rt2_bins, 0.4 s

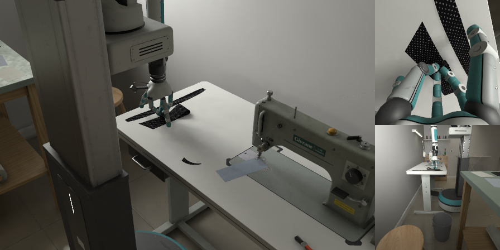R 350 230 794, 3 3 -100, 100 0 3, 2, tips 0 -7 146, 89 -29 145, 7 7 147, -7 8 147, -89 -29 145. Camera -450 -872 1610, 55 64 -54, 76 -66 -1

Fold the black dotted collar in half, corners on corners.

0 128 128 128 128 128 128 173 128 85 144 144 123 118 153 162 143 103 163 142 110 122 116
